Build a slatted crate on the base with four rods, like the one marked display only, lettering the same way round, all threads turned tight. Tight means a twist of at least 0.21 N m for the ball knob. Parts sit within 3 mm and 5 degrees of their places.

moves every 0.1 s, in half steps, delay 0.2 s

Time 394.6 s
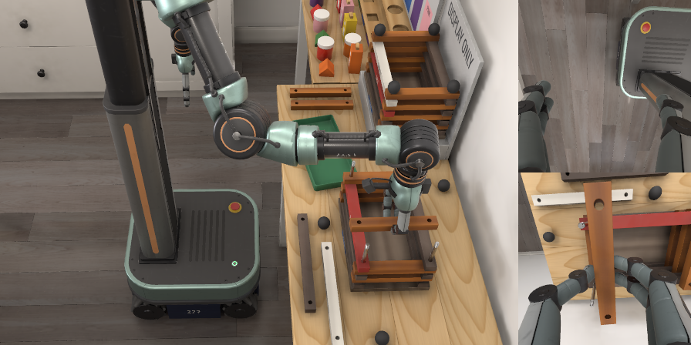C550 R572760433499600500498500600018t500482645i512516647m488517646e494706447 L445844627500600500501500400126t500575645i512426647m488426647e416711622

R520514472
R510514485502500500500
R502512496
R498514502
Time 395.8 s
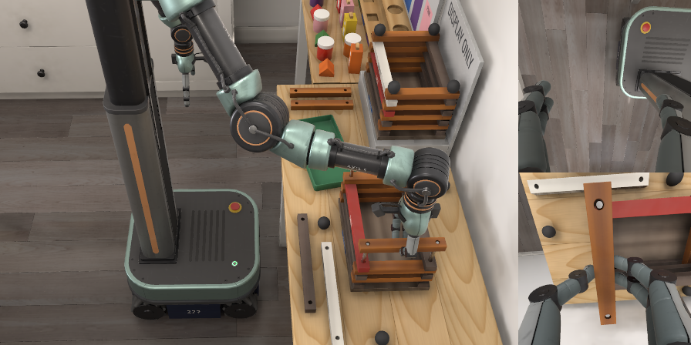C550 R577769426499600502499498600018t500482645i512516647m488517646e502703450 L445844627500600500501500400126t500575645i512426647m488426647e416711622

R498514500
R498534500
R498548502
R498552502
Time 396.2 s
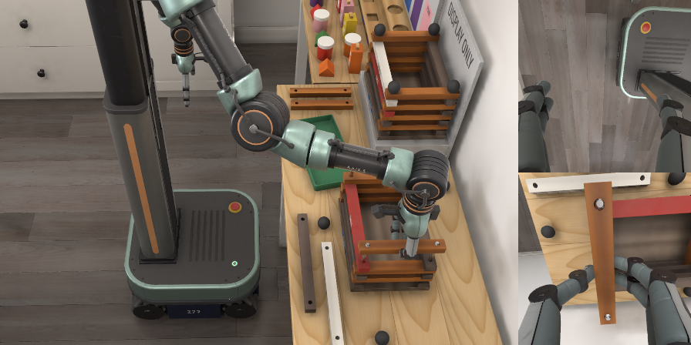C550 R577772426500600502499498600018t500482645i512516647m488517646e502703450 L445844627500600500501500400126t500575645i512426647m488426647e416711622

R498540502
R500526502
R498512500
hold
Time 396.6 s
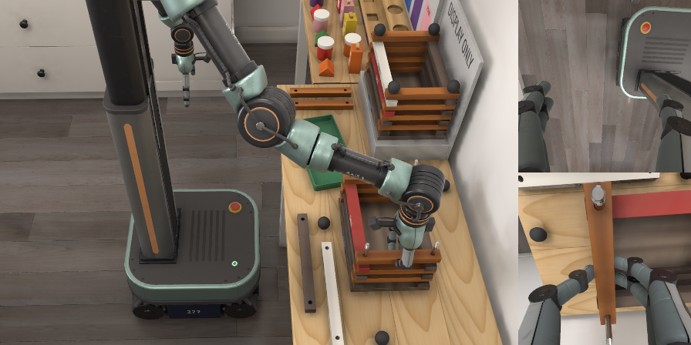C550 R577781426499600503499497600018t500482645i512516647m488517646e505703453 L445844627500600500501500400126t500575645i512426647m488426647e416711622

hold
hold
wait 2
R498498502498500500500t500514494i500487495m500487495
Rt500501500i500499500m500499500
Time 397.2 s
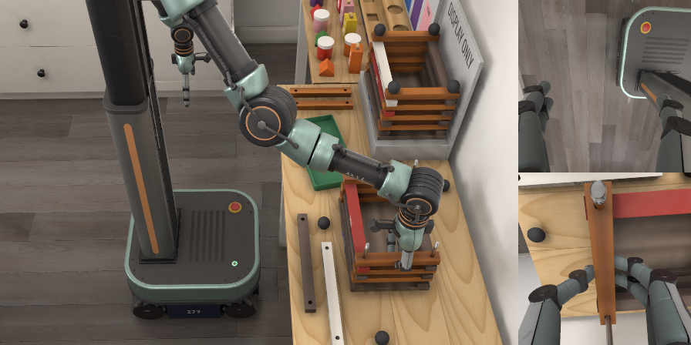C550 R577782426500600502499498600018t500482645i512517647m488517646e506703454 L445844627500600500501500400126t500575645i512426647m488426647e416711622

Rt500499500i500501500m500501500
R498498500t500498500i500503500m500503500
R500498500t500497500i500504500m500504500
R500494500t500492500i500509500m500508500
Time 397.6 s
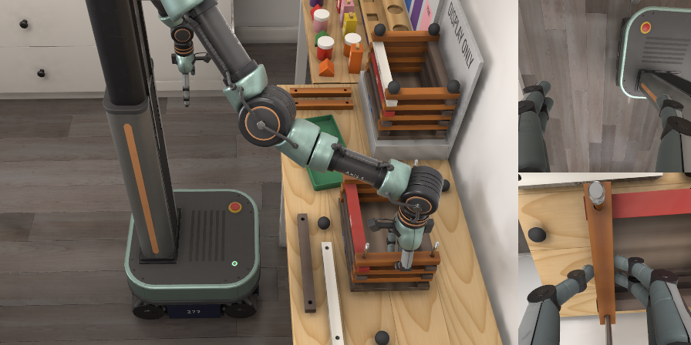C550 R577782426500600502499498600022t500480645i512518647m488519647e505704454 L445844627500600500501500400126t500575645i512426647m488426647e416711622

R498478504t500492500i500510500m500509500
R495460507500504500500t500494500i500507500
R488450519500514500500
R478450533500528500500
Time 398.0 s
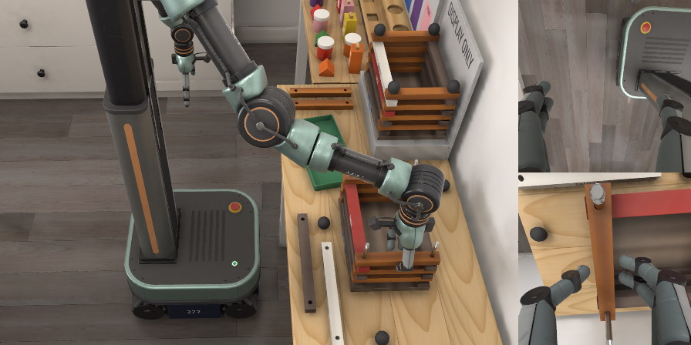C550 R577780426500600502499498600038t500472645i512527647m488527647e505704453 L445844627500600500501500400126t500575645i512426647m488426647e416711622

R465454556500544500500
R457454573500556500500
R449454584500564500500
R449454586500568500500
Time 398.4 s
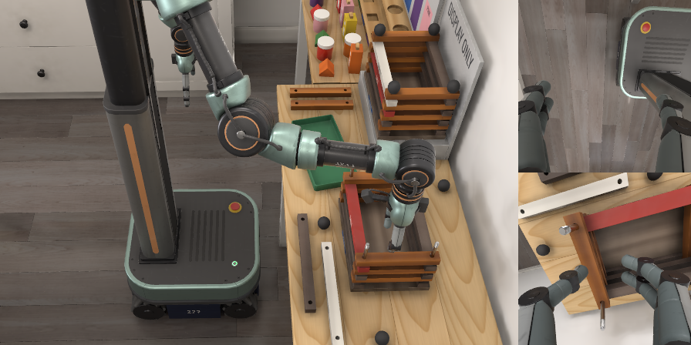C550 R570769436500600501528499596041t500470645i512529647m488529647e492709450 L445844627500600500501500400126t500575645i512426647m488426647e416711622

R452464577500562500500
R458478561502552500500
R457504539502546500500
R453532520502542502500
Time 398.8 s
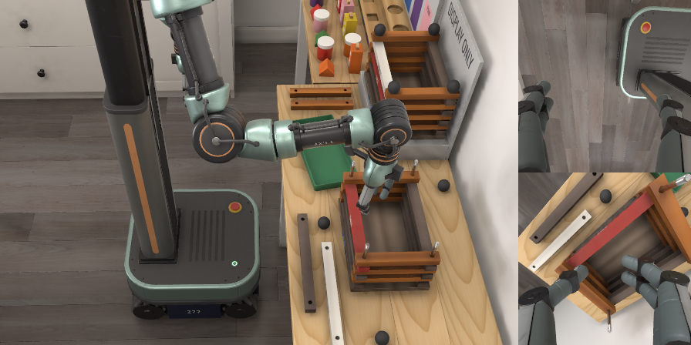C550 R562762450501600500562499578042t500470645i512529647m488529647e483712451 L445844627500600500501500400126t500575645i512426647m488426647e416711622

R440560509500544502500
R429576507500548500500
R418586508500554500500
R419586506500556500500
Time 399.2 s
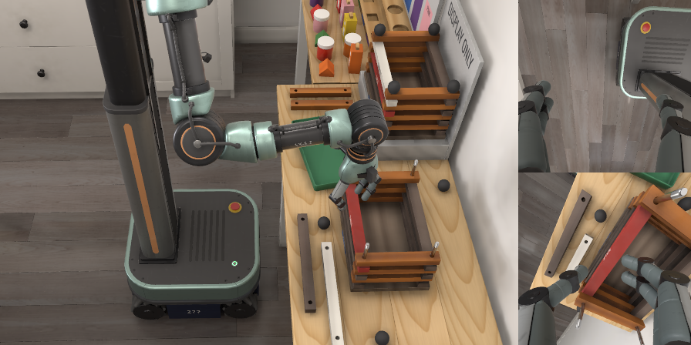C550 R551770454500600500584500555042t500470645i512529647m488529647e473715451 L445844627500600500501500400126t500575645i512426647m488426647e416711622

R421586506500556500500
R431574505500548500500
R447558505500536502500
R467536504500524500500
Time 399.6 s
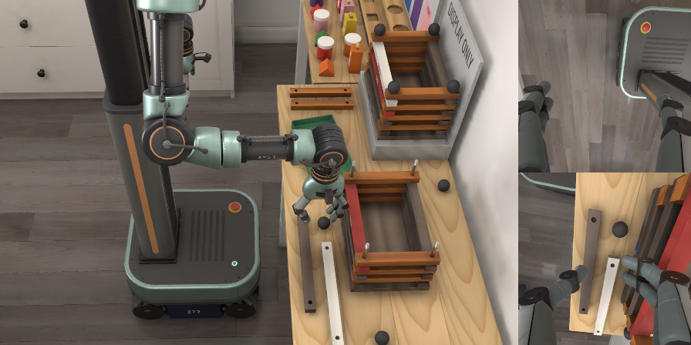C550 R535788456501600500598499519042t500470645i512529647m488529647e458716452 L445844627500600500501500400126t500575645i512426647m488426647e416711622

R484520502500514500500
R490510501500506500500
R498502502500502500500
hold
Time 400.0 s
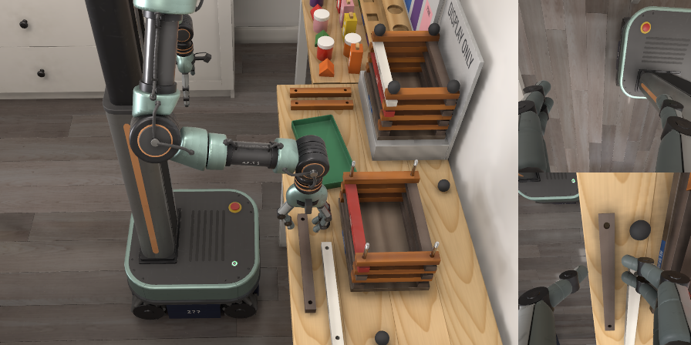C550 R528796456500600500600500503042t500470645i512529647m488529647e452716454 L445844627500600500501500400126t500575645i512426647m488426647e416711622

hold
R500498500
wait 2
R500500500
R502500498
R502500500
hold
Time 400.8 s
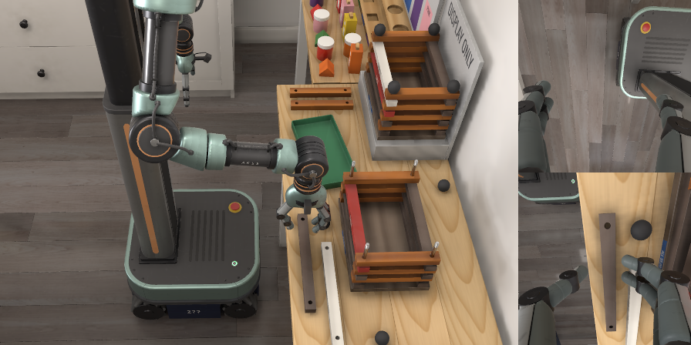C550 R528796456500600500600500502042t500470645i512529647m488529647e452716454 L445844627500600500501500400126t500575645i512426647m488426647e416711622

hold
R500504480
R499512460
R500518439
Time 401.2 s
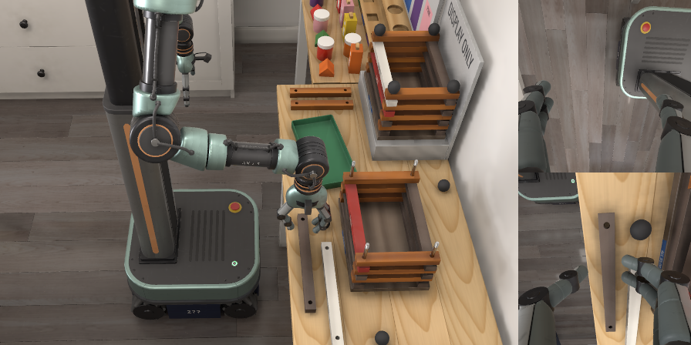C550 R528796455500600500600500502042t500470645i512529647m488529647e452716454 L445844627500600500501500400126t500575645i512426647m488426647e416711622

R502522436
R501530446
R500536466
R500538484
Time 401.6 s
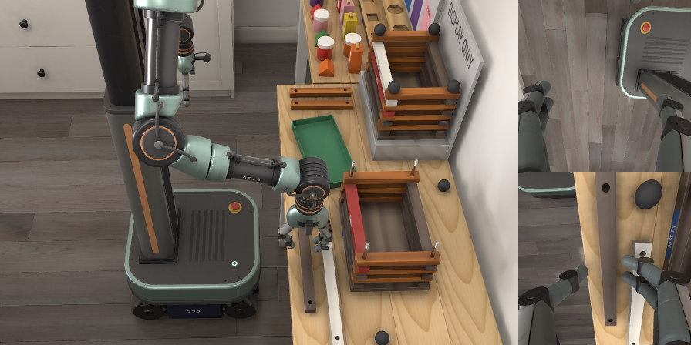C550 R528800444500600500600500502042t500470645i512529647m488529647e454713449 L445844627500600500501500400126t500575645i512426647m488426647e416711622

R499534496
R500522502
R500508502
hold
